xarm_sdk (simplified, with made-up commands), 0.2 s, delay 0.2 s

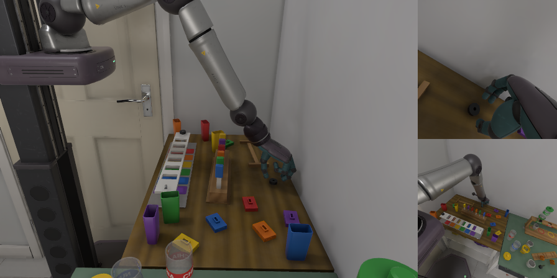R 682 -141 41, 0 0 -100, 99 -15 0, 38, tips 15 21 124, 24 73 125, 6 74 125, -10 40 66, -21 39 59. Camera 438 -843 493, 4 91 -42, 100 -4 1
arm.set_servo_cartesian([682.3, -141.1, 40.7, -180.0, 0.3, 81.1])
arm.set_gripper_position(337)
arm.move_thumb(14.7, 20.6, 124.2)
arm.move_index(24.2, 73.4, 125.0)
arm.move_middle(6.0, 73.8, 125.5)
arm.move_ring(-9.6, 40.4, 65.5)
arm.move_little(-21.4, 39.3, 59.4)

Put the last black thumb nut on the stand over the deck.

arm.set_servo_cartesian([683.8, -129.4, 33.4, -180.0, -0.1, 84.3])
arm.set_gripper_position(339)
arm.move_thumb(14.8, 20.6, 124.2)
arm.move_index(24.8, 73.9, 125.1)
arm.move_ring(-9.7, 40.4, 65.7)
arm.move_little(-21.0, 39.1, 59.4)
